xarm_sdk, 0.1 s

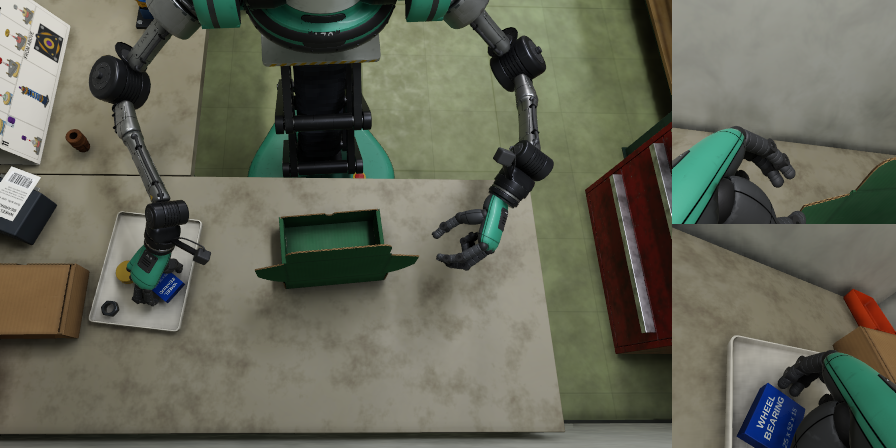R 565 -382 27, 0 0 -100, 74 -67 0, 69, tips 15 5 125, 24 89 125, 6 89 125, -10 40 66, -21 39 60. L 574 195 225, 9 -81 -57, -100 -8 -4, 31, tips 15 -24 124, 23 -70 125, 6 -70 125, -10 -40 66, -22 -39 59. Base. Camera 831 -54 1111, -33 5 -94, 8 100 3
right.set_servo_cartesian([564.6, -382.3, 27.4, 180.0, -0.4, 48.0])
right.set_gripper_position(613)
right.move_thumb(14.8, 4.9, 124.5)
right.move_index(23.8, 88.9, 125.4)
right.move_middle(6.0, 89.2, 125.0)
right.move_ring(-9.8, 40.1, 66.2)
right.move_little(-21.2, 39.1, 59.7)
left.set_servo_cartesian([574.1, 195.1, 224.7, -175.7, -54.9, -88.8])
left.set_gripper_position(276)
left.move_thumb(15.3, -23.6, 124.0)
left.move_index(23.4, -69.9, 125.5)
left.move_middle(6.3, -69.7, 125.2)
left.move_ring(-9.9, -40.2, 66.0)
left.move_little(-21.7, -39.0, 59.3)
base.move(0.0, 0.0, 0.0)

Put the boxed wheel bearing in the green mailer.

right.set_servo_cartesian([564.8, -383.4, 23.0, 179.9, -0.4, 48.1])
right.set_gripper_position(614)
right.move_thumb(14.7, 4.6, 124.5)
right.move_index(23.8, 88.8, 125.5)
right.move_middle(6.0, 89.0, 125.0)
right.move_ring(-10.1, 40.3, 66.3)
right.move_little(-21.5, 39.2, 60.0)
left.set_gripper_position(275)
left.move_thumb(15.4, -23.4, 124.0)
left.move_index(23.6, -69.6, 126.0)
left.move_middle(6.3, -70.3, 125.9)
left.move_ring(-10.4, -40.2, 66.3)
left.move_little(-21.5, -39.1, 59.2)
